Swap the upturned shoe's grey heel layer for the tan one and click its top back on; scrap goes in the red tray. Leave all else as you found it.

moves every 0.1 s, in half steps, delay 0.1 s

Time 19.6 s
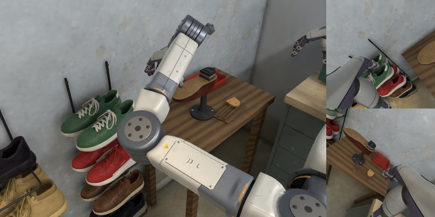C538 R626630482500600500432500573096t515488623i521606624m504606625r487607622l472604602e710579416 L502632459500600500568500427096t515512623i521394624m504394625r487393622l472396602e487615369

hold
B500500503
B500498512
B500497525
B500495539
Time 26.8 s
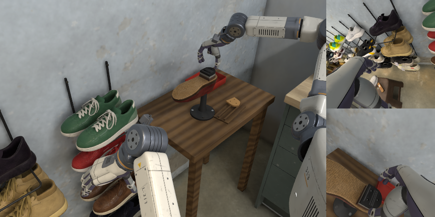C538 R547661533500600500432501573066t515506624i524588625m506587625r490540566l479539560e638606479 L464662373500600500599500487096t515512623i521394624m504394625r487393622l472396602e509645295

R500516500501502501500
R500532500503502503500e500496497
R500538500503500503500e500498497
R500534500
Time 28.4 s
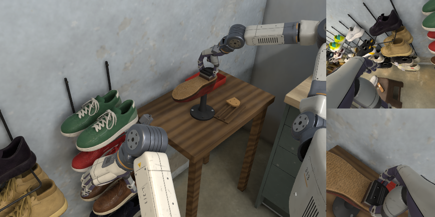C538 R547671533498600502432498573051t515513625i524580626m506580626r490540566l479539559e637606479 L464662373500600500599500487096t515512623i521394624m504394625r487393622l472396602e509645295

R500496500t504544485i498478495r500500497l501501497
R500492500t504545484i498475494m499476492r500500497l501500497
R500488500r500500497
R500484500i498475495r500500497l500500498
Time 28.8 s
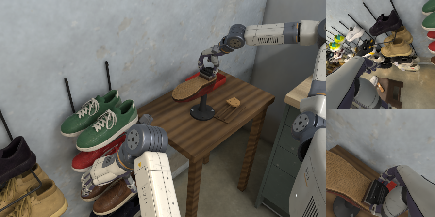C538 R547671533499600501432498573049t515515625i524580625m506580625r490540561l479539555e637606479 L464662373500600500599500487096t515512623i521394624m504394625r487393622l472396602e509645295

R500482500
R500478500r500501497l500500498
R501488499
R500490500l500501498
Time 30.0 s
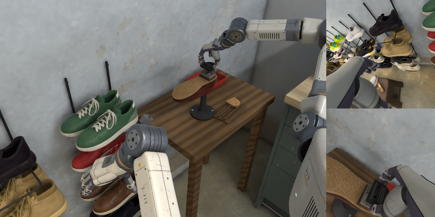C538 R547665533498600502432498573049t515515625i524579625m507579625r490542556l478542551e638605478 L464662373500600500599500487096t515512623i521394624m504394625r487393622l472396602e509645295

R545486465501498501500t503537489i498481496m499481495
R568488449503496503500t503534490i498482497m499482495
R582504440502496504500t502532491i498483497m500483495e592512450
R582534443500496503500t502531492i498484497m500484496e597546463
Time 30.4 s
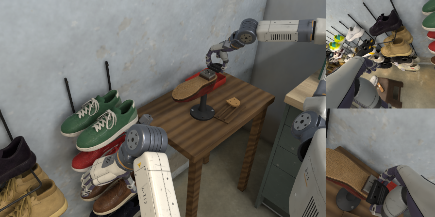C538 R558663524497600503431495572050t515514624i524579625m506579625r490543555l478542551e651604470 L464662372500600500599500487096t515512623i521394624m504394625r487393622l472396602e509645295

R571564455499496501500t502530493m500485496e580550471
R552588472499496499500i499485497e546532481
R538602484499496499500t502529494i499486498
R527608495499494499500
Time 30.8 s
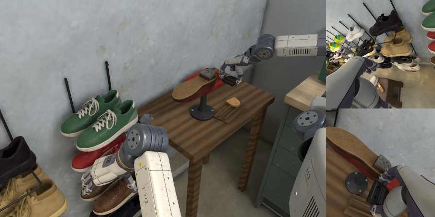C538 R569676517496600503429495570050t515514624i524579625m506579625r490543555l478542551e662611466 L464662373500600500599500487096t515512623i521394624m504394625r487393622l472396602e509645295

R518610504m500486497
R510610513499496499500t502529494
R500610517499496499500
R493606521499496499500
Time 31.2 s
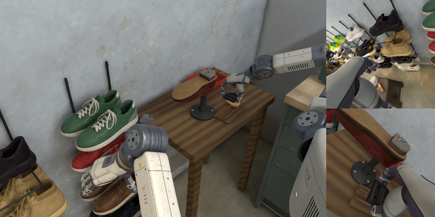C538 R573699518496600502427496568050t515514624i524579625m507579625r490543555l478542551e661615469 L464662373500600500599500487096t515512623i521394624m504394625r487393622l472396602e509645295

R489598520499496499500
R489580517499496499500
R490560510499496499500
R494542506
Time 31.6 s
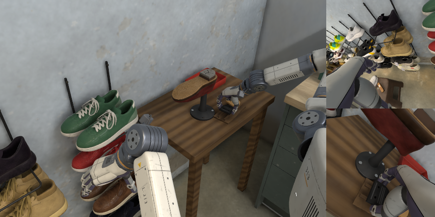C538 R571717522497600500425498566050t515514624i524579625m507579625r490543555l478542551e655624478 L464662373500600500599500487096t515512623i521394624m504394625r487393622l472396602e509645295

R499530501t502521497i499490499m499489498
R500516500t501507500i500497500m500496500
Rt500499500i500501500m500501500
R500500500t500497500i500503500m500503500
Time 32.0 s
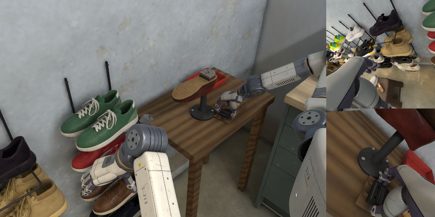C538 R570723522497600500424498565052t515513625i524580625m506580626r490543555l478542551e653628481 L464662373500600500599500487096t515512623i521394624m504394625r487393622l472396602e509645295

Rt500496500i500505500m500505500
Rt500494500i500507500m500507500r500499504l500499504
Rt500497500i500503500m500503500l500499503
Rt500499500r500498507l501498506
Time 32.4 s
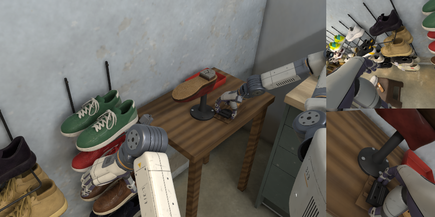C538 R570723522497600500424498565063t515508625i524586625m506586626r490542558l478541553e653628481 L464662373500600500599500487096t515512623i521394624m504394625r487393622l472396602e509645295

Rt500501500r500499503l500500503
Ri500499500r500500502l500501503
Rt500501500r500500502l500500502
Rl500500502
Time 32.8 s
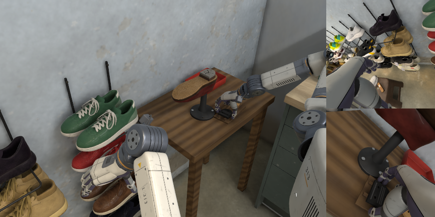C538 R570723522497600500424498565062t515508625i524585625m506586626r490541563l478540558e653628481 L464662373500600500599500487096t515512623i521394624m504394625r487393622l472396602e509645295

Rr500500502
Rr500500502l501500501
R500494500t500498500i500502500m500502500r500500502
R500482500
R507466504500502500500l500499501
R517452511500504500500 L500500500
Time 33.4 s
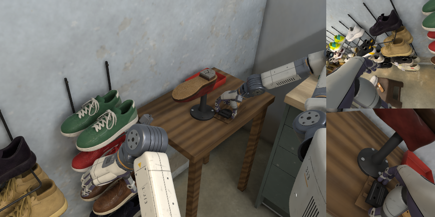C538 R570721522497600500424498565065t515507625i524586625m506587626r490541566l479540559e653627481 L464662373500600500599500487096t515512623i521394624m504394625r487393622l472396602e509645295

R524438521501506501500
R530420529501506501500
R528406535501506501500e516452463
R518398539501506501500
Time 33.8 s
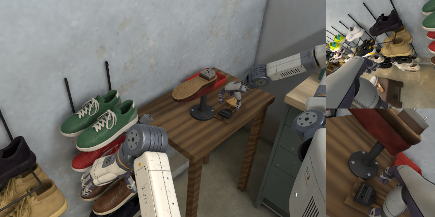C538 R575709526497600500427497568066t515507625i524587625m507587626r490541566l478539560e655617476 L464662373500600500599500487096t515512623i521394624m504394625r487393622l472396602e509645295

R504398540500506503500
R491400538500506503500
R475400534500506500500
R462402528501506499500
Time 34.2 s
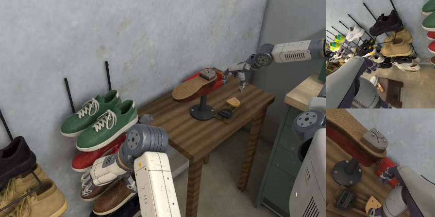C538 R576689534496600501430496571066t515506625i524587625m506587626r490541566l478539560e658614471 L464662373500600500599500487096t515512623i521394624m504394625r487393622l472396602e509645295

R448410519
R435418510500502500500
R426438499499502499500
R421462487500502497500
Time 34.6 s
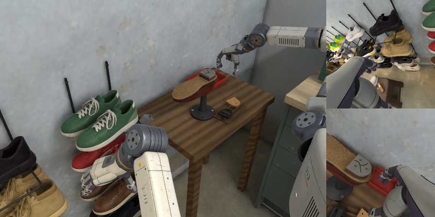C538 R567670538496600502432496573066t515506625i524587625m506587626r490541566l478539560e653611474 L464662373500600500599500487096t515512623i521394624m504394625r487393622l472396602e509645295

R422490480500502497500
R430510477498500496500
R444522480e457496519
R466528487499500499500e472496512
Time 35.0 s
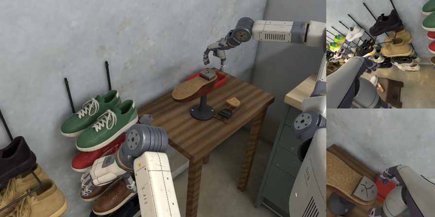C538 R551666535499600501432498574066t515506625i524587625m506587626r490541566l478539560e642609479 L464662373500600500599500487096t515512623i521394624m504394625r487393622l472396602e509645295

R484530493
R494528497
R500522500
hold
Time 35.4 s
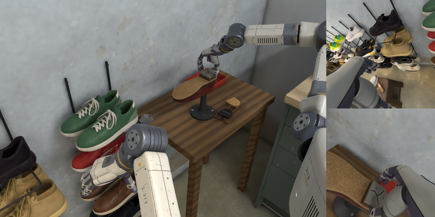C538 R547672533500600500432499574066t515506625i524587625m506587626r490541566l478539560e638609481 L464662373500600500599500487096t515512623i521394624m504394625r487393622l472396602e509645295

hold
hold
Rt500509500i500495500m500495500
hold
Rt500503500i500495500m500495500
